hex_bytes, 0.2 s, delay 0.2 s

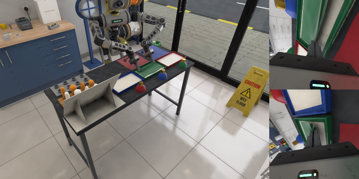R 43 928 1421, 47 71 -52, -48 70 53, 3. L 192 928 1556, 47 71 -52, -48 70 52, 3. Base. Camera 967, 0 64 77, 100 0 0

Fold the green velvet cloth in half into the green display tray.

800800800800800800D0B800800800800800800D13800800800
